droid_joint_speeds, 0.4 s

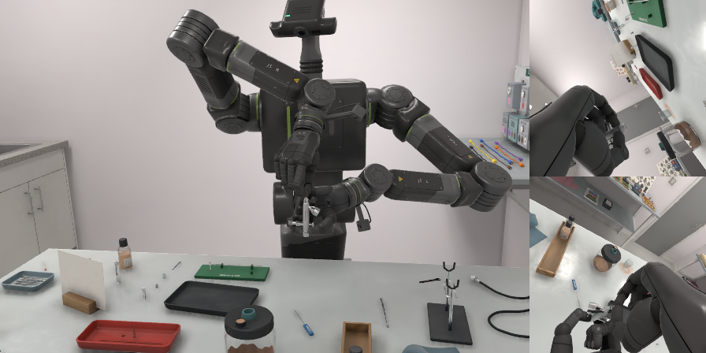R joints 129 12 -119 113 82 -79 122, 436 -43 220, 7 -3 -100, 90 -42 7, 0, tips 18 39 106, 19 51 108, 7 43 68, -10 41 60, -22 41 55. L joints 48 37 -70 122 16 -28 -40, 445 -44 151, 91 -33 -24, 34 94 0, 0, tips 18 -35 106, 19 -55 108, 7 -45 62, -10 -43 56, -22 -42 51. Torso joints 369. Base. Camera 1378 -68 502, -97 -5 -24, -4 100 -4

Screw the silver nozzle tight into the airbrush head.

[-0.12, 0.22, 0.11, 0.13, -0.28, 0.08, -0.32, 1.00, -0.003, -0.013, 0.005, 0.000, 0.014, 0.006, 0.000, 0.000, 0.000, 0.000, 0.000, 0.000, 0.000, 0.000, 0.000, 0.00, 0.00, -0.01, 0.00, 0.00, -0.01, -0.01, 1.00, 0.000, 0.000, 0.000, 0.000, 0.000, 0.000, 0.000, 0.000, 0.000, 0.000, 0.000, 0.000, 0.000, 0.000, 0.000, 0.001, 0.000, 0.000, 0.000]
